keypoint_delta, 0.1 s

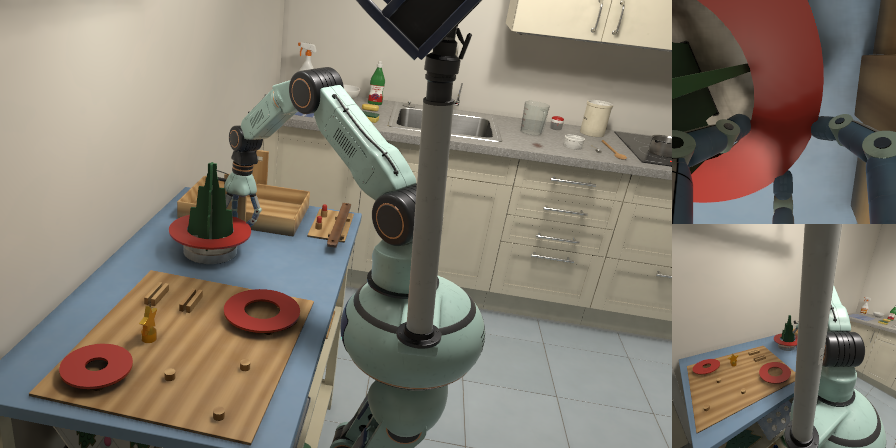R -216 795 1700, -6 100 -4, 66 7 75, 55, tips 0 -39 147, 29 16 146, -30 17 146. Base. Camera 869, 4 42 91, 100 -10 0

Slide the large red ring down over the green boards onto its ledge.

R500500500497499497503500503t500498500i502501500m498501500 B500500500
